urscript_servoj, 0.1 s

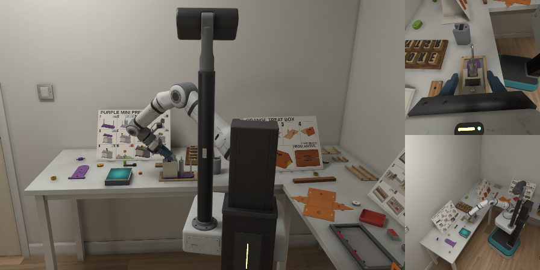R joints -60 49 78 -32 89 -35, 429 399 116, 20 -70 -68, -96 -27 0, 68. Torso joints 443. Base. Camera -1060 16 711, 94 14 -30, 15 -99 1
servoj([-1.0412, 0.8620, 1.3660, -0.5524, 1.5561, -0.6064])
rq_move(98)
set_torso([0.443])
set_base([0.000, 0.000, 0.0000])

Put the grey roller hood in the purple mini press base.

servoj([-1.0397, 0.7389, 1.5707, -0.6878, 1.4292, -0.6798])
rq_move(70)
